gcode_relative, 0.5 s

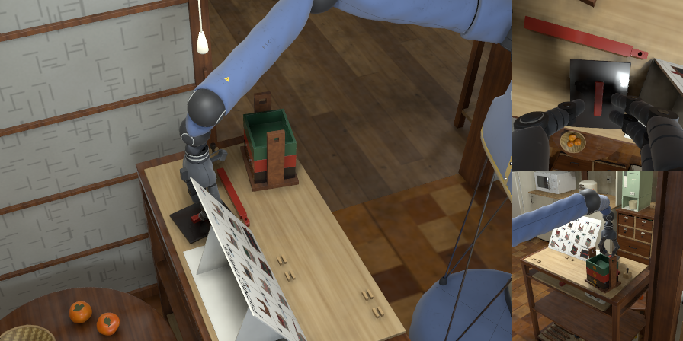R 959 -54 77, 0 -1 -100, -43 90 -1, 40, tips 0 -32 176, 15 31 178, -15 30 178. Base. Camera 951 1257 1478, -8 -71 -70, -99 12 -1

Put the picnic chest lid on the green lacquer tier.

G91 G1 X-1.0 Y0.1 Z-25.1 A0.2 B0.5 C0.0 S24.6
M100 (thumb) 0.0 10.5 -2.7
M100 (index) 0.0 -8.9 -2.0
M100 (middle) 0.0 -8.9 -2.0
